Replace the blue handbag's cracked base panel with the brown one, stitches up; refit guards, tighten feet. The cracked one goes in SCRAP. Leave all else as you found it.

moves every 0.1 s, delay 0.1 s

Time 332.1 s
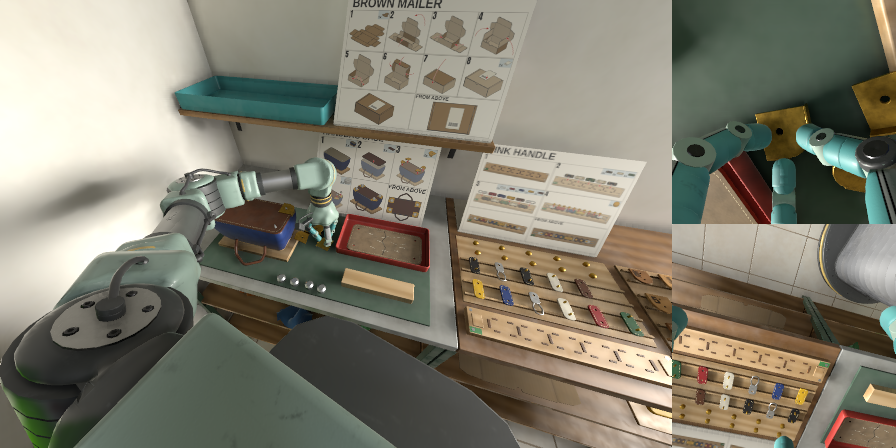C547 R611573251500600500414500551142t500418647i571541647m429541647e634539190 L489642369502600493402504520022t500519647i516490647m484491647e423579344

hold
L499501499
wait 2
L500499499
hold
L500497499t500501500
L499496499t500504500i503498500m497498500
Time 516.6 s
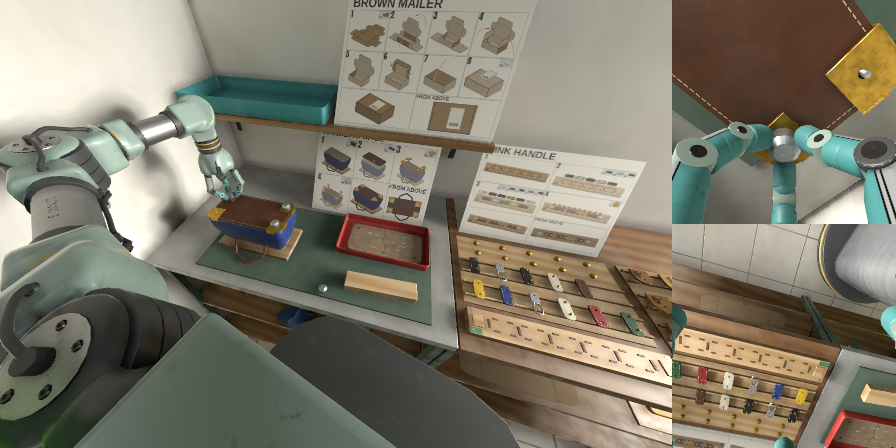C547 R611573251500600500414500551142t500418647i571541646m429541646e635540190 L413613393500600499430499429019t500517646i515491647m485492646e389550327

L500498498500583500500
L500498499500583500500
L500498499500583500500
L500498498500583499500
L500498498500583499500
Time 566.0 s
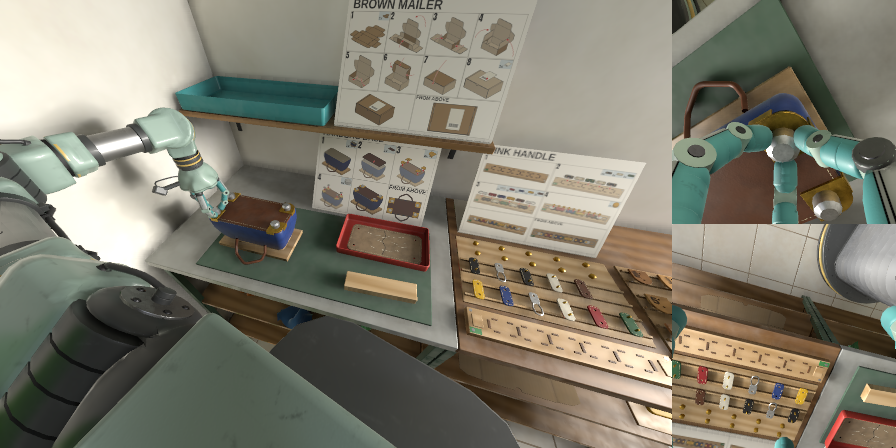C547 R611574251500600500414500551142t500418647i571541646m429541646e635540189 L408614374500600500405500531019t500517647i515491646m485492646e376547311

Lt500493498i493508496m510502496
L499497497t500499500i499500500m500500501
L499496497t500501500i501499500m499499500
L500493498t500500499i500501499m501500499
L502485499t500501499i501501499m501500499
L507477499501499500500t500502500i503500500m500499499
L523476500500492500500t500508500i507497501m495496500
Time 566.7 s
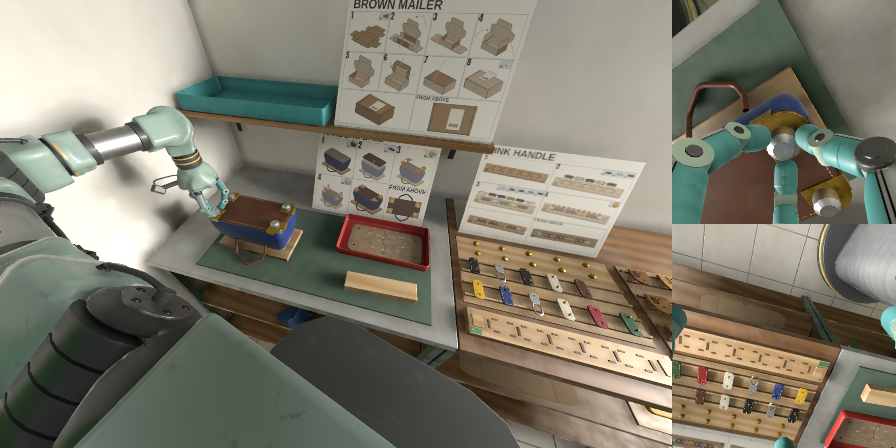C547 R611574251500600500414500551142t500418647i571541646m429541646e635540190 L408612374500600500405500531022t500518647i516490646m483492647e376547311

L541480501500483500500i506497500
L558488503500474500500e527557536
L567494505500468500500m498498500e535553540
L573497507501464500500e543540544
L576497507501462500500e546525544
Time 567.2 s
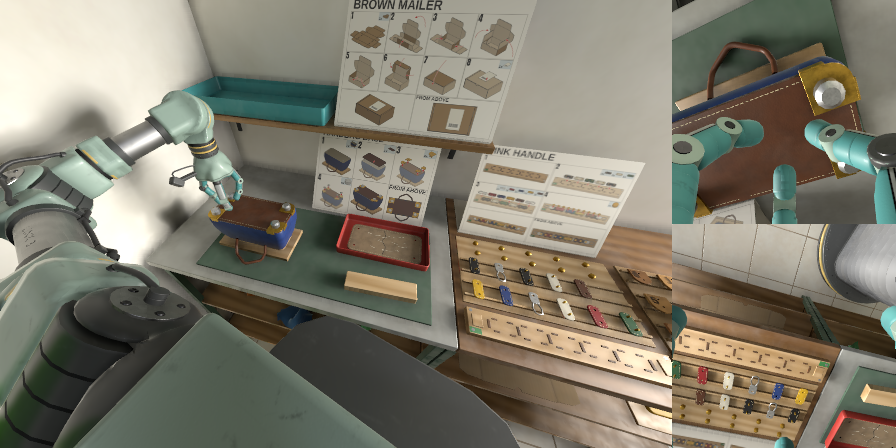C547 R611574251500600500414500551142t500418647i571541646m429541646e635540190 L423606375500600500400500509035t500526647i522487646m478488647e382561319

L576498506501462500500e548517542
L572498505500463500500
L563498503500468500500
L551498503500473500500
L532498502500482500500
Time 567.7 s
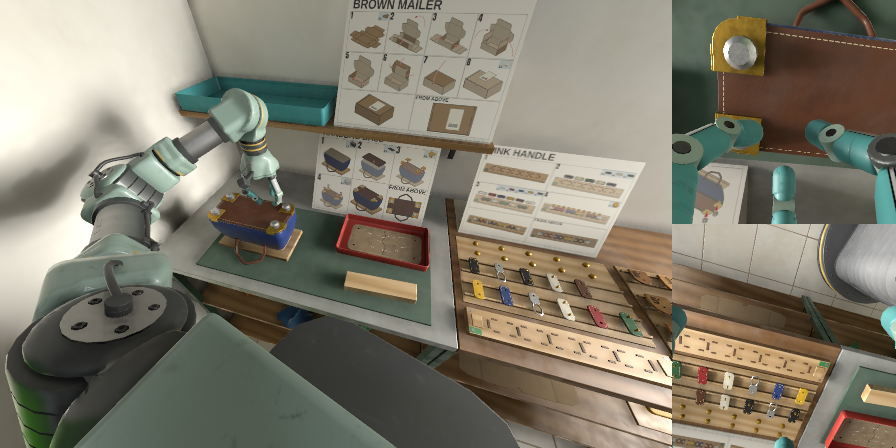C547 R611574251500600500414500551142t500418647i571541646m429541646e634540189 L452606378500600500408500461036t500526647i523487646m477487647e399568335

L517498501
L505498499
hold
hold
hold
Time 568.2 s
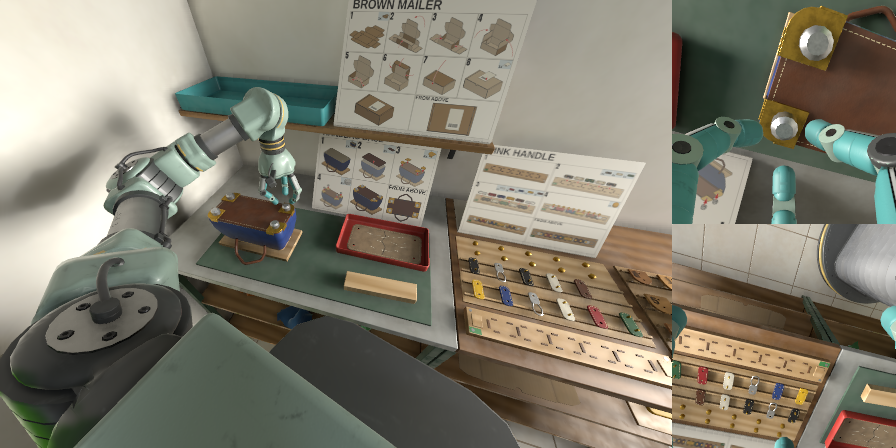C547 R611574251500600500414500551142t500418647i571541646m429541646e634540189 L460606378500600500415500447036t500526647i523487646m477487647e405567339

hold
hold
L500500500
hold
L500500500
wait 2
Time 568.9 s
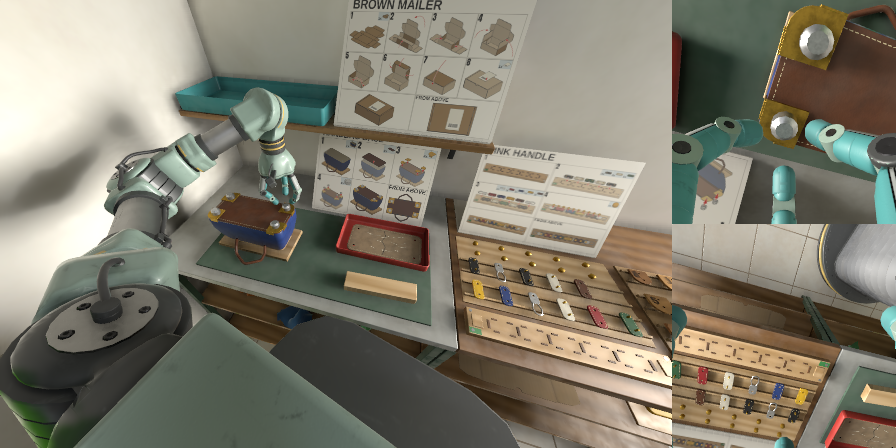C547 R611574251500600500414500551142t500418647i571541646m429541646e634540189 L460606378500600500415500447036t500526647i523487646m477487647e405568339

hold
Le498493500
Le498487501
Le495479500
Le496480500
Le495478499
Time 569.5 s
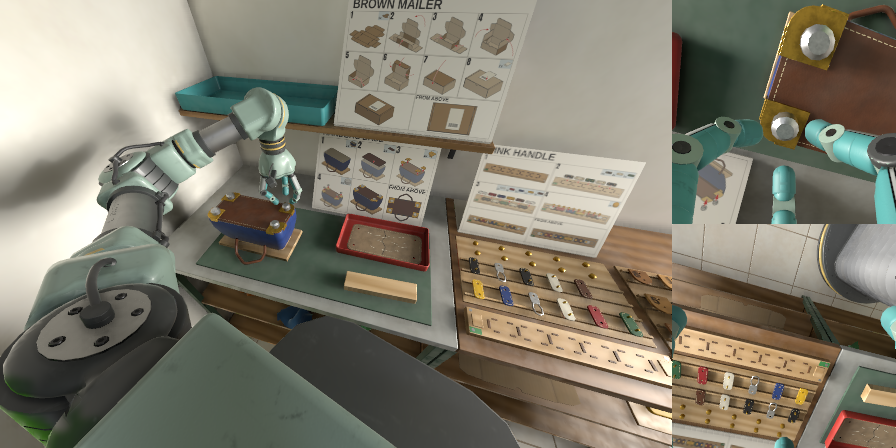C547 R611574251500600500414500551142t500418647i571541646m429541646e634540189 L460606378500600500415500447036t500526647i523487646m477487647e405564339

Le497478500
Le498479500
Re500499501 Le499479500
Re500499501 Le499480500
Le501479500
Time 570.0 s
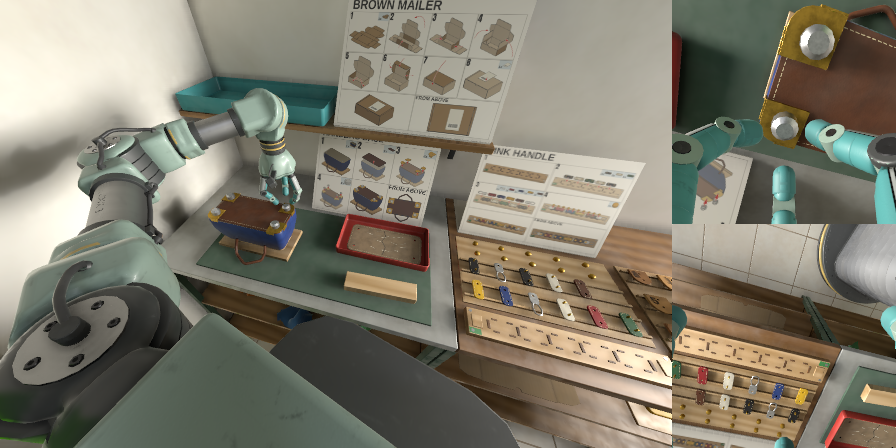C547 R611574251500600500414500551142t500418647i571541646m429541646e634540189 L460606378500600500415500447036t500526647i523487646m477487647e403556338

Le501481500
Le502478500
Le501479499
Le503479500
Le504478500
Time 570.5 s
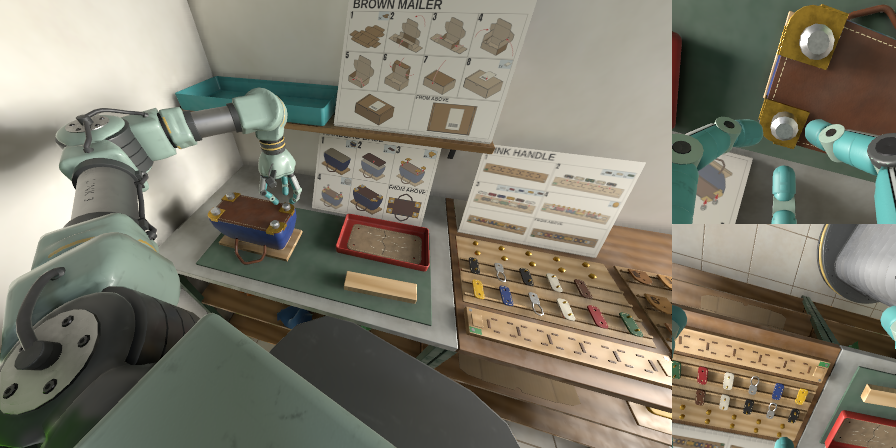C547 R611574251500600500414500551142t500418647i571541646m429541646e634540189 L460606378500600500415500447036t500526647i523487646m477487647e402547338

Le504480500
hold
hold
hold
hold
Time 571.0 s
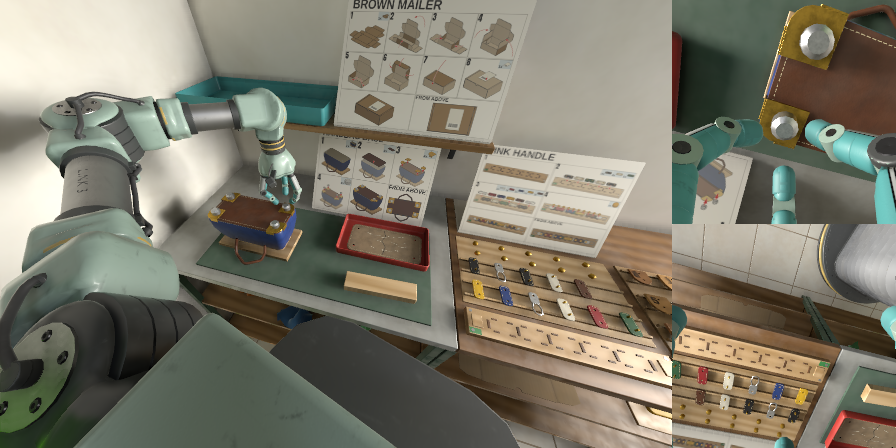C547 R611574251500600500414500551142t500418647i571541646m429541646e634540189 L460606378500600500415500447036t500526647i523487646m477487647e403541337

hold
L499508499t500497499i498501499m503502499
L499516499t500494498i493504498m508504497
L499523499t500495500i497502501m504502500
L500522500t500497501i498501501m503501501
L500515500t500497501i498501501m501501501
Lt500496500i496502500m503502500
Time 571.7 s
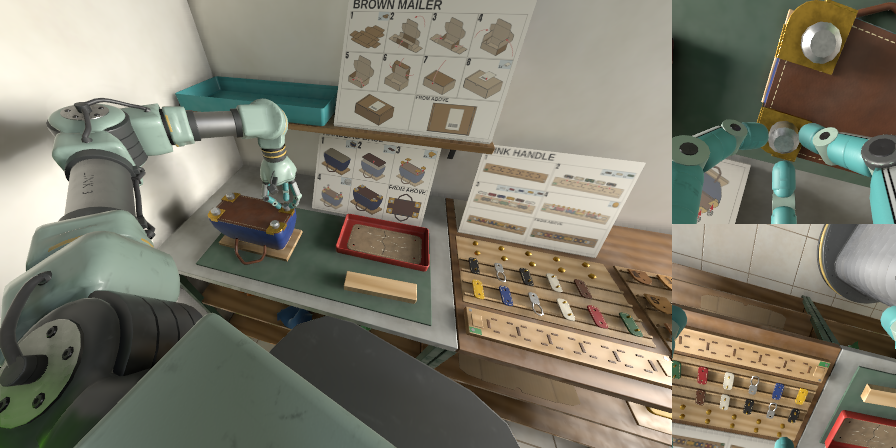C547 R611574251500600500414500551142t500418647i571541646m429541646e634540189 L460612379500600500415500447026t500521646i519489646m482490646e403543338

Lt500495500i496502500m504502500
Lt500500499i496502500m504502500
Lt500497498i497502498m503502498
Lt500492496i491506495m509505495
L499499499500506500500t500486494i485509491m515508491
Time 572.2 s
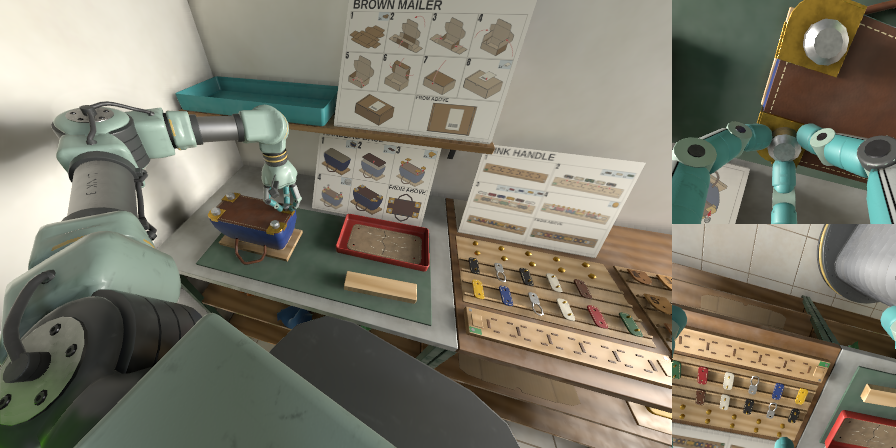C547 R611574251500600500414500551142t500418647i571541646m429541646e634540189 L460614379500600500415500447021t500519646i516491647m484491646e403544338

L499499499500516500500t500486494i485509491m515508491
L499498499500525500500
L500498499500531500500
L500498499500534500500i486510492
L500498499500535500500m515508492
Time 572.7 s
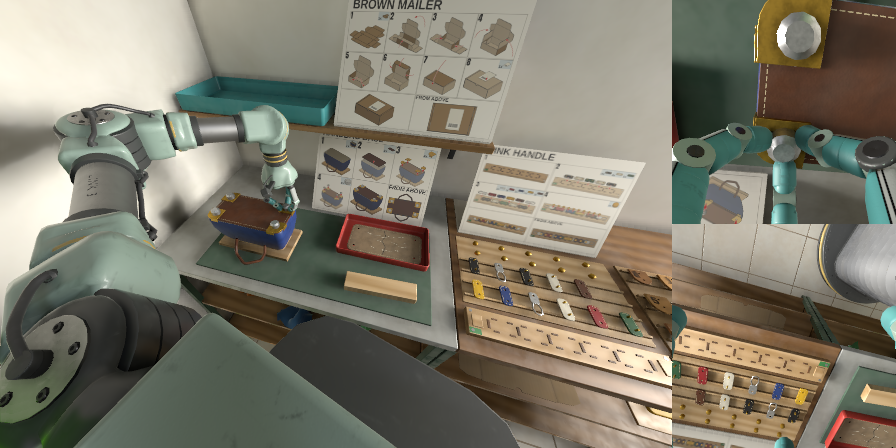C547 R611574251500600500414500551142t500418647i571541646m429541646e634540189 L460614379500600500403500475019t500518646i515490646m485492646e403545338

L500498499501535500500
L500498499501535500500
L499498499500531500500i487513492m516505492
L499498499500524500500
L499498499500518500500i488515492m517504492
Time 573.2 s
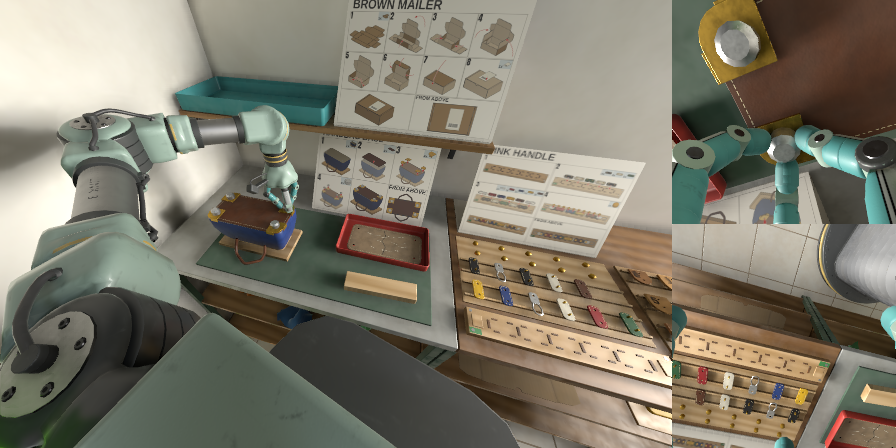C547 R611574251500600500414500551142t500418647i571541646m429541646e634540189 L460614379500600500401500516019t500518646i514488646m484494646e403547338

L500499499500498500500
hold
Li489516491m517503492
hold
hold
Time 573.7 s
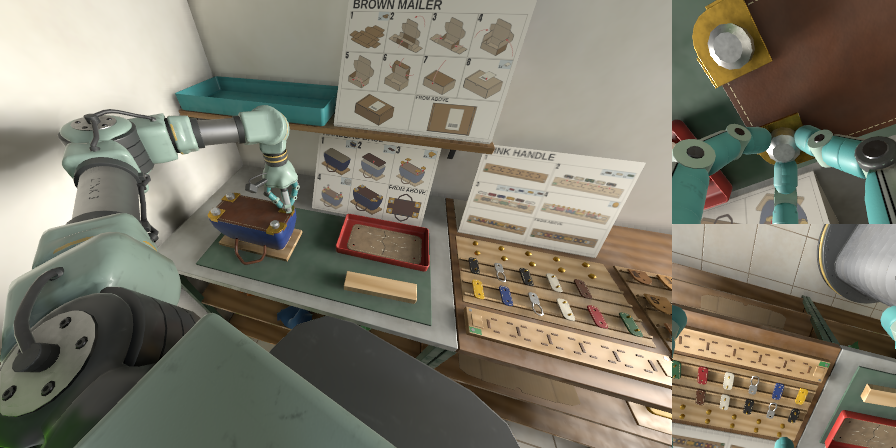C547 R611574251500600500414500551142t500418647i571541646m429541646e634540189 L460614379500600500401500517019t500518646i515489646m485493646e403547338

L499498499500505500500
L499498499500510499500
L499498498500514499500
L499499499500515499500
L500499499501511500500
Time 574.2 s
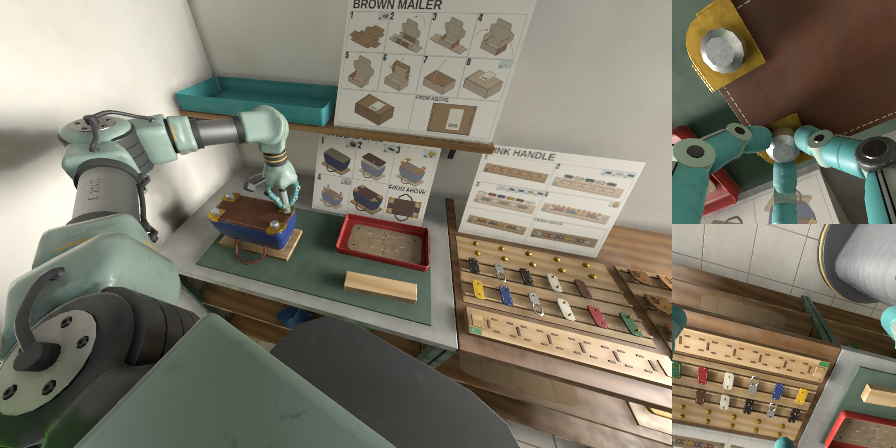C547 R611574251500600500414500551142t500418647i571541646m429541646e634540189 L460614379500600500404500528019t500517646i515490646m485492646e402548338

L500499499500507500500i488516491m517504492
hold
hold
hold
L499498498
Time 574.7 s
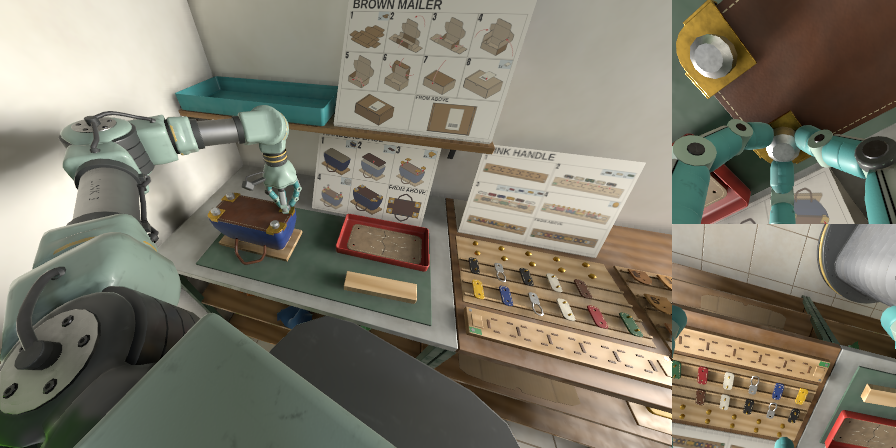C547 R611574251500600500414500551142t500418647i571541646m429541646e634540189 L460614379500600500406500534019t500518646i517492646m487491645e403548338

Li485512491m514506492
hold
hold
L499499498501510500500
L499499498501520500500
L499499498500529500500i485511491m514507493
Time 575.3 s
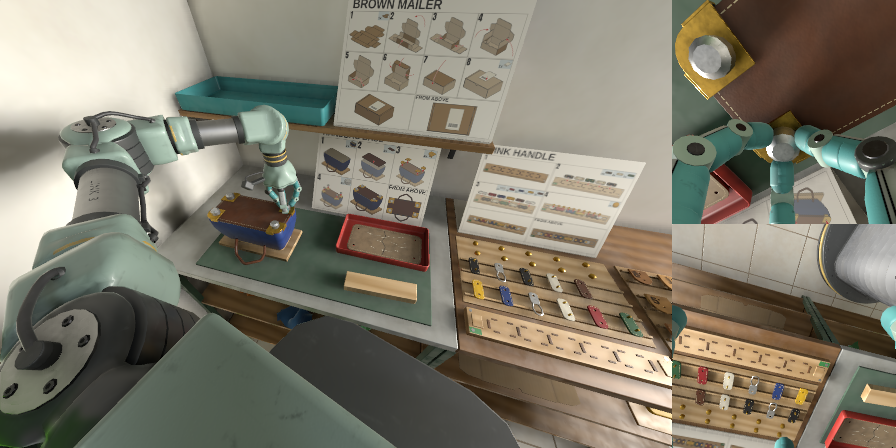C547 R611574251500600500414500551142t500418647i571541646m429541646e634540189 L460614379500600500407500538019t500518646i517492646m486491645e402548338

L499498499500532500500
L499498499500533500500
L500499499500495500500
Li489516491m518503491
hold
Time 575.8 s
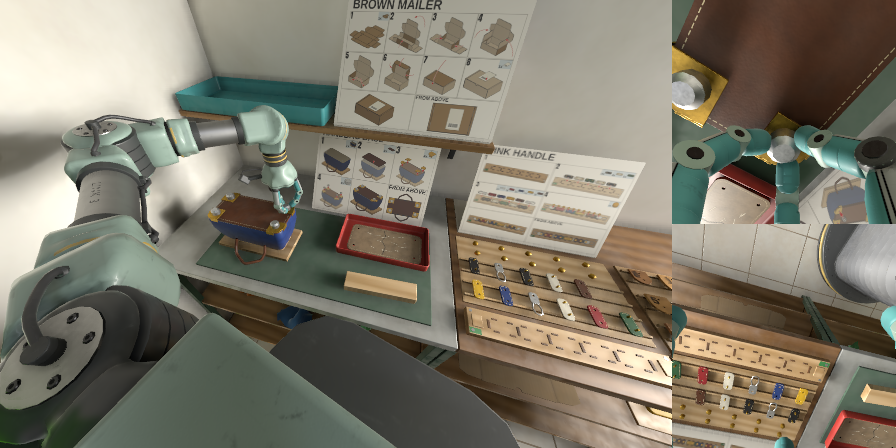C547 R611574251500600500414500551142t500418647i571541646m429541646e634540189 L460614379500600500418500557019t500517646i514490646m484493646e402549338

hold
hold
L499499499500505500500m516504492
L499499499501510500500
L499499498501514500500
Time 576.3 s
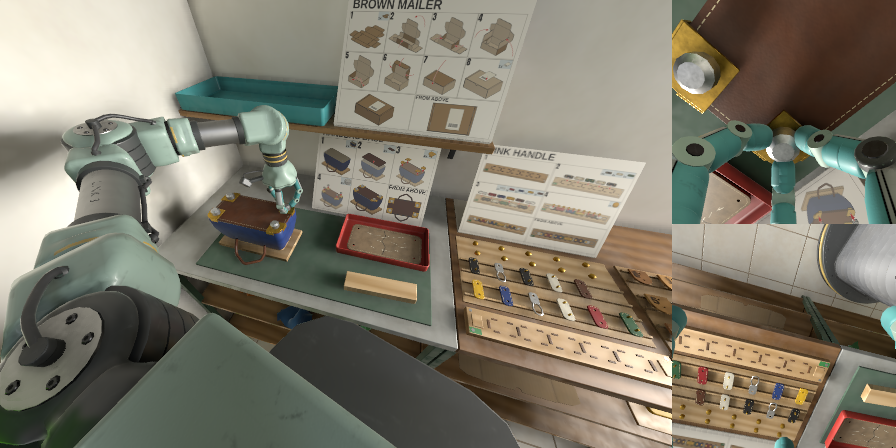C547 R611574251500600500414500551142t500418647i571541646m429541646e634540189 L460614379500600500416500555019t500517646i516491646m486492645e402549338

L499498499501515500500
L499499499500511500500
L499499499500507500500
hold
hold
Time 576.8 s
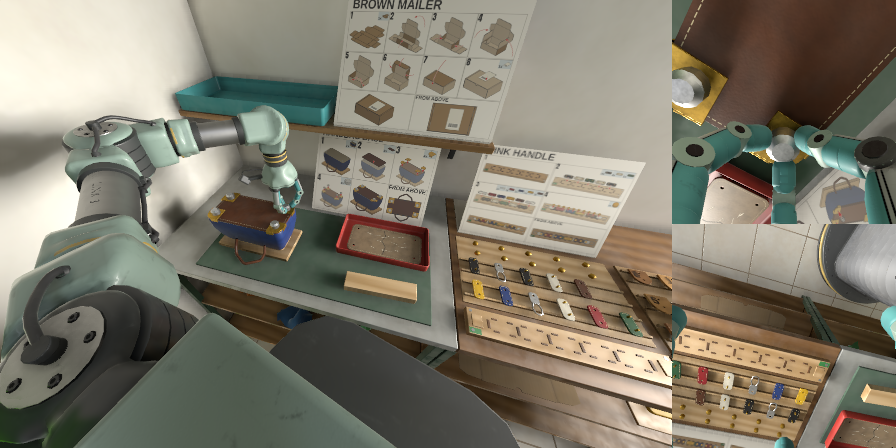C547 R611574251500600500414500551142t500418647i571541646m429541646e634540189 L460614379500600500424500565019t500517646i516491646m486492645e402550338

hold
L499499499500506500500
L499499499500511500500
L499499499500511500500
hold
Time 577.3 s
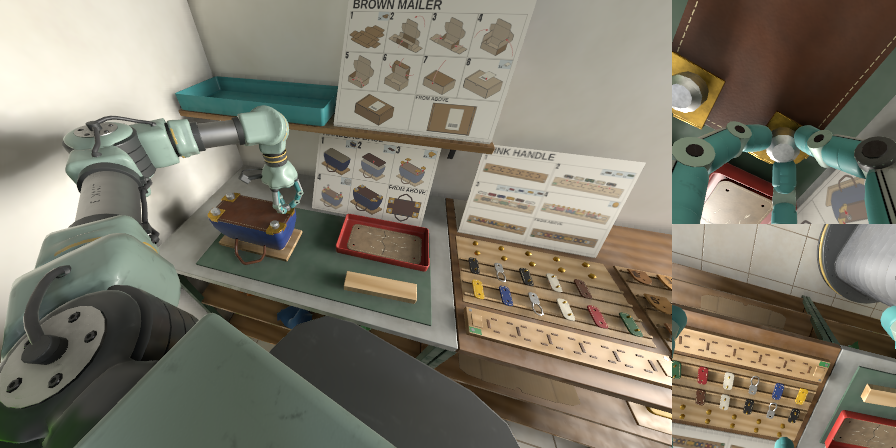C547 R611574251500600500414500551142t500418647i571541646m429541646e634540189 L460614379500600500429500570019t500517646i516491646m486492645e402550338

hold
hold
hold
L499498499500507500500
L499498499500513500500
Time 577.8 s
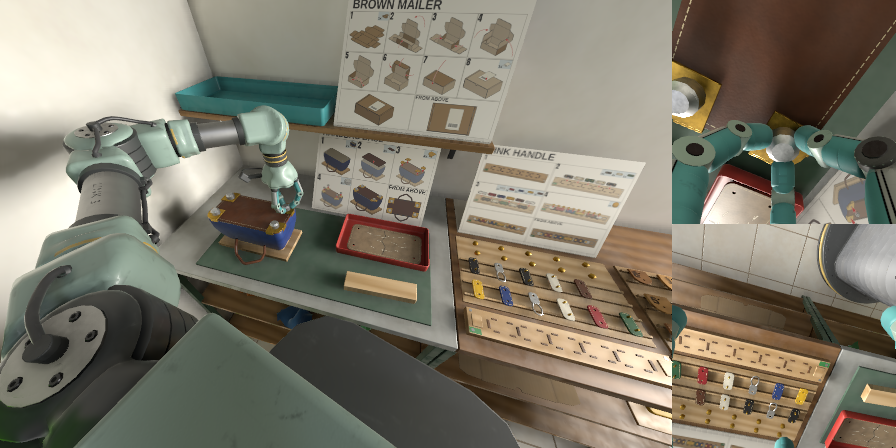C547 R611574251500600500414500551142t500418647i571541646m429541646e634540189 L460614379500600500432500573019t500517646i517492646m486491645e402550338

L499498499500519500500
L499499499500521500500
L499499499500522500500
L500499499500496500500
Li485513491
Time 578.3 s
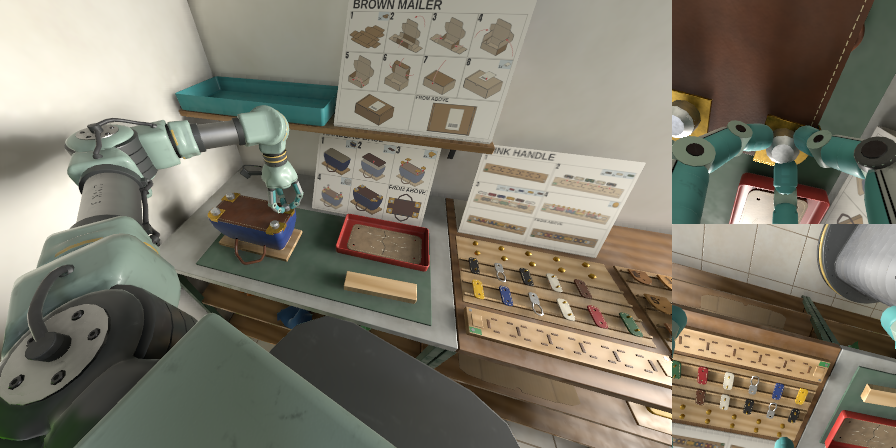C547 R611574251500600500414500551142t500418647i571541646m429541646e634540189 L460614379500600500451500587019t500517646i516491646m484493645e402551338

hold
hold
hold
L500498499500505500500i484510491m517504492
L500498499500511500500
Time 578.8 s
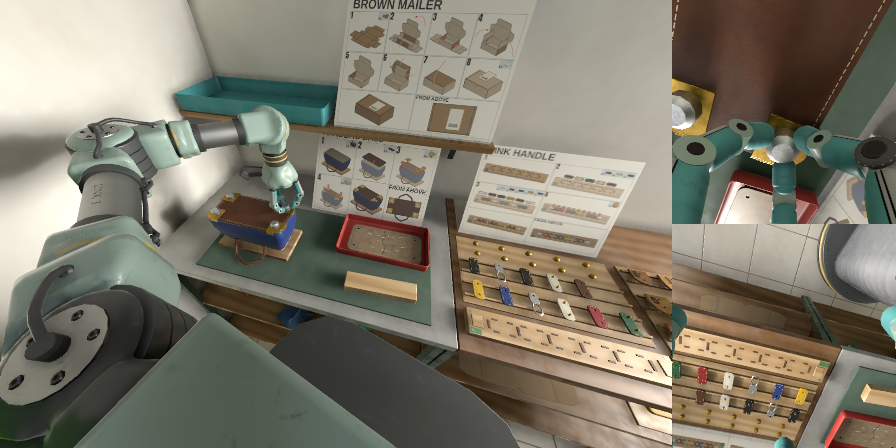C547 R611574251500600500414500551142t500418647i571541646m429541646e634540189 L460614379500600500441500581019t500517646i517493646m485492645e402551338

L500498499500516500500
L500499499501517499500
L500499499501513499500
hold
hold
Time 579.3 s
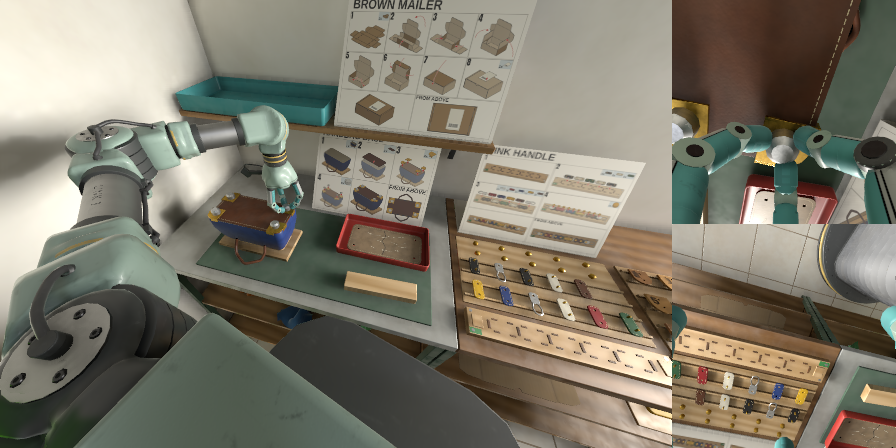C547 R611574251500600500414500551142t500418647i571541646m429541646e635540189 L460614379500600500456500590019t500517646i515490646m484493646e402552338

Lt500489495i485513490m518501492
hold
Li485512491
L500498499500504500500
L500498499500510500500
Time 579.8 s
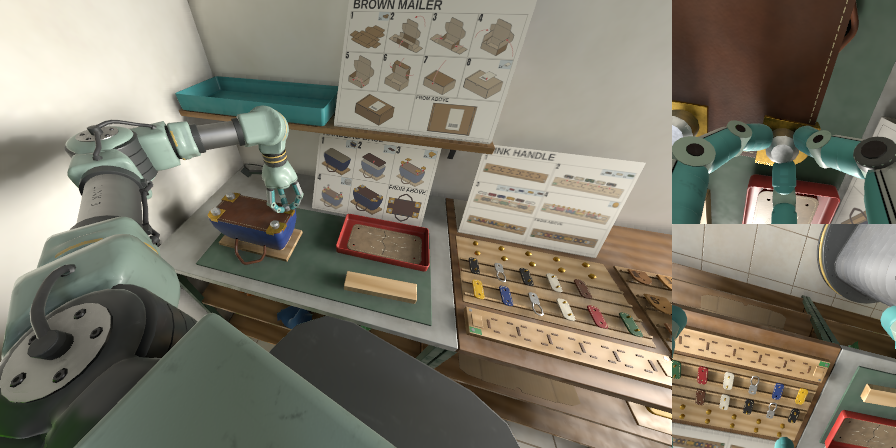C547 R611574251500600500414500551142t500418647i571541646m429541646e635540189 L460614379500600500458500591019t500517646i516491646m485492646e402552338

L500498499500513500500
hold
L500499499500506500500
hold
hold
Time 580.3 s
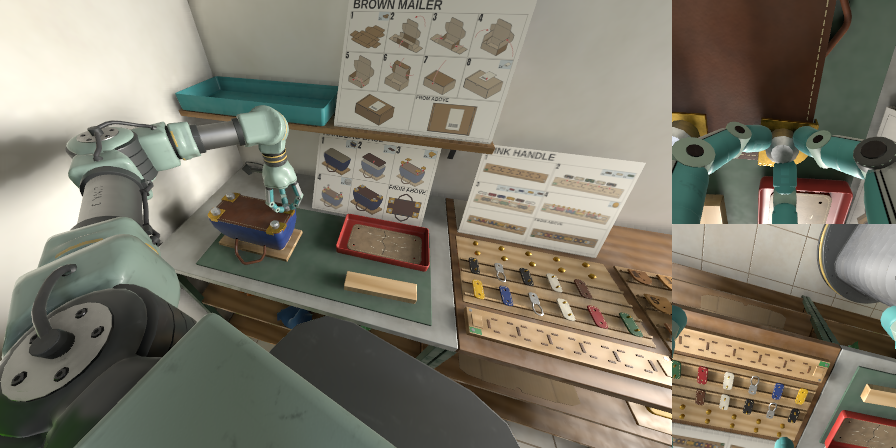C547 R611574251500600500414500551142t500418647i571541646m429541646e635540189 L460614379500600500468500595019t500516646i516490646m485492646e402552338

hold
L500498498t500492496i489509493m514502494
L500497498t500497499i496503498m505500498
L500496499t500501500i501500500m499500500
L500493499t500502500i502499500m498499500
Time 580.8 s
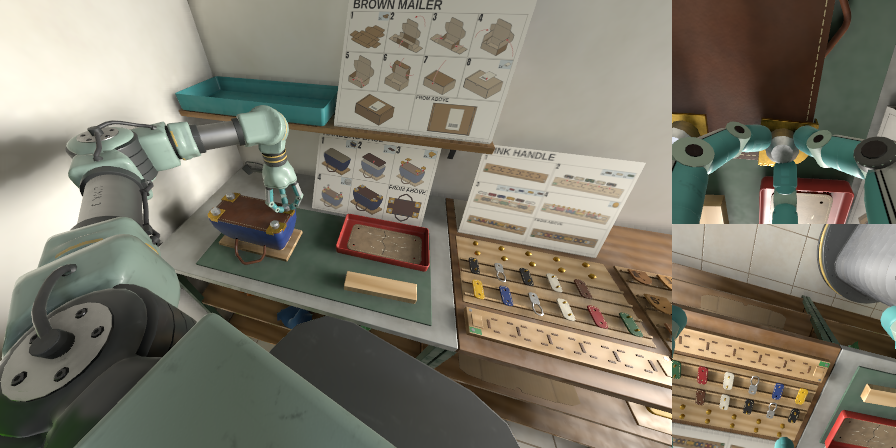C547 R611574251500600500414500551142t500418647i571541646m429541646e635540189 L460614379500600500469500595020t500517646i516490646m484492646e402552338

L500484499t500503500i503498500m498498500
L500472497500499500500t500500499i499500500m501500500
L498455491500491500500t500505500i504498500m496497500
L495442482500481500500t500514500i511494500m489493500
L490438463500470500500t500522501i519490501m481488501
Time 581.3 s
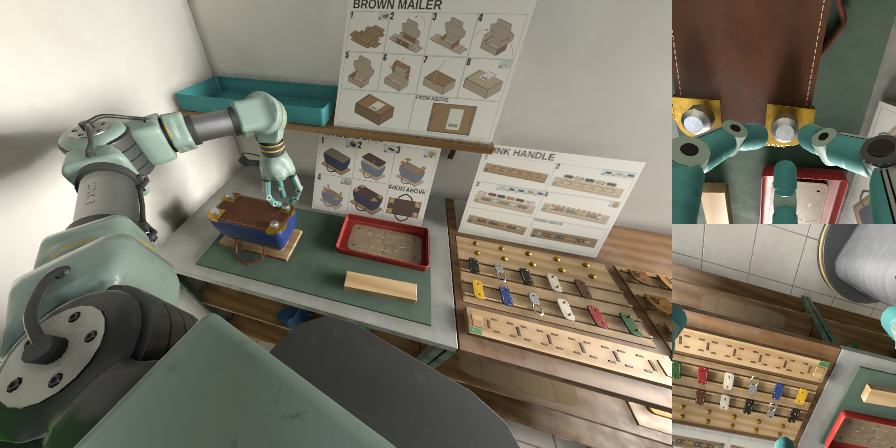C547 R611574251500600500414500551142t500418647i571541646m429541646e634540189 L460605377501600500465500594028t500522646i520488646m481490646e402549337

L484442446500463500500t500526500i523487500m477486500
L481450434500461500500t500525500i523487500m477486500
L481457432499462501500t500517500
L483466440499468501500
L487474453499475501500
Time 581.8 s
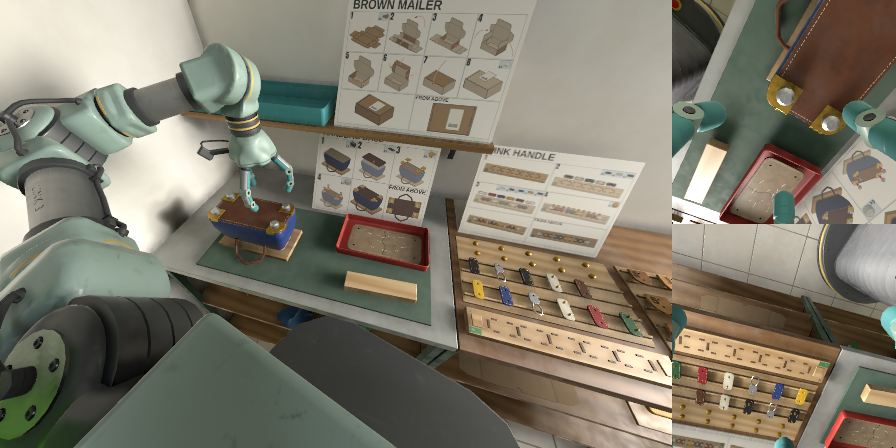C547 R611574251500600500414500551142t500418647i571541646m429541646e635540189 L454584357501600501426500567096t500556647i548472647m452472647e392542329

L492485471499485500500
L496492485499492500500
hold
hold
hold
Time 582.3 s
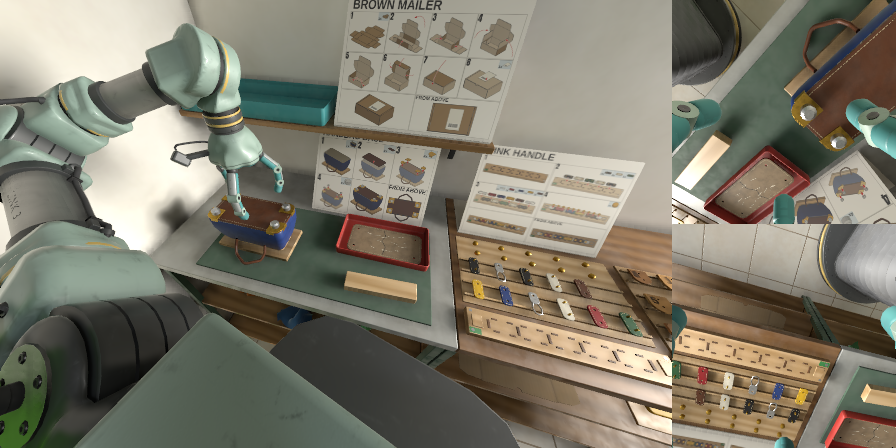C547 R611574251500600500414500551142t500418647i571541646m429541646e635540190 L451579348500600501415500553099t500558647i550471647m450471646e388540325

hold
hold
hold
L500498498
hold
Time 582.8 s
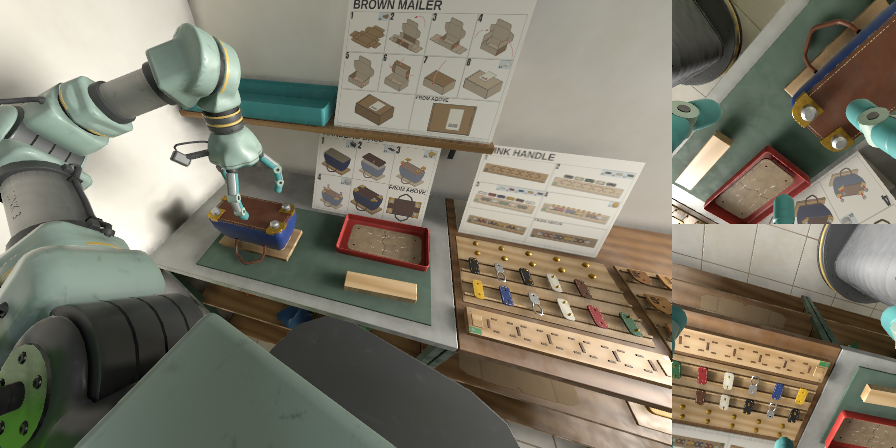C547 R611574251500600500414500551142t500418647i571541646m429541646e635540190 L451579348500600500415500553099t500558647i550471647m450471646e388540325

hold
hold
hold
hold
hold
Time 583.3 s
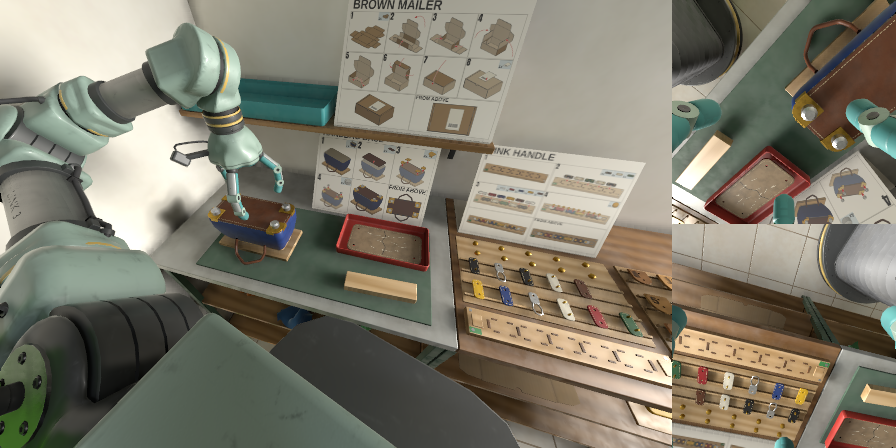C547 R611574251500600500414500551142t500418647i571541646m429541646e635540189 L451579347500600500415500553099t500558647i550471647m450471646e388540325

done
